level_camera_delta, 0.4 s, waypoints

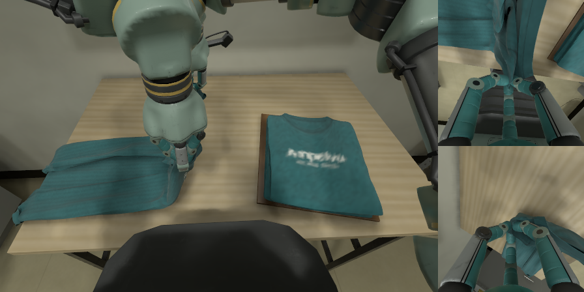R -76 314 470, -11 93 34, -12 33 -94, 3, tips 0 -6 147, 7 7 147, -10 6 146. L -63 315 232, 0 100 0, 74 0 67, 1, tips 0 5 147, 10 -6 142, -5 -9 148. Base. Head -3 50. Camera 537, 0 77 64, 100 0 0

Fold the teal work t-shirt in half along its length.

R465466498511488498544t500534474i463475461m537479465 L465467496500514501540t500467473i472516477m538528458 B500500500 E501500
